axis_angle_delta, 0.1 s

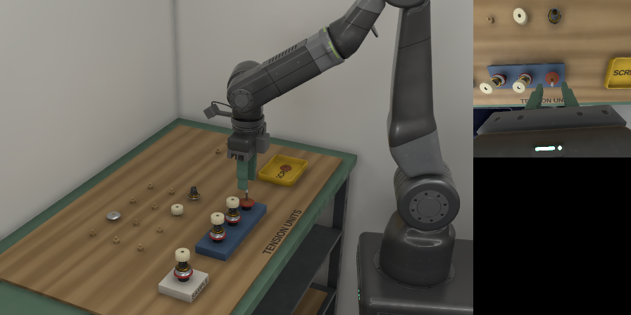R 426 -69 103, 0 0 -100, -25 -97 0, 37. Camera 285 1140 780, 12 -88 -46, -99 -14 0

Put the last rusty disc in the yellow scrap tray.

position: 0.0 0.0 -1.5
